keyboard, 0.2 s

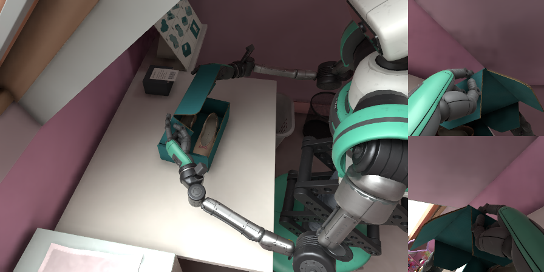R 6 643 751, -34 -1 -94, -91 -25 33, 0, tips 32 80 92, 30 113 120, 6 40 64, -10 38 59, -22 37 55. L -64 647 548, 31 1 95, 92 25 -31, 0, tips 32 -80 92, 31 -114 120, 5 -40 64, -10 -37 59, -22 -37 54. Base. Camera 1539, -1 78 62, 100 2 0

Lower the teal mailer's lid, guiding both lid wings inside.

R> d16 f13 s5 i1 j3 index -1 -1 0 L> d16 f14 s6 i1 j3 thumb 0 1 1 index -1 1 1
